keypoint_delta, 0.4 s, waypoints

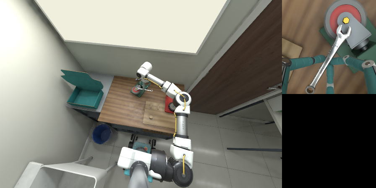R 36 856 539, -2 100 -6, 24 6 97, 9, tips 0 -15 199, 6 7 198, -6 7 197. Camera 969, 0 87 49, 100 0 0

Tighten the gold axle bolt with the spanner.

R498508499502501509498500491t500509497i496493498m504495498
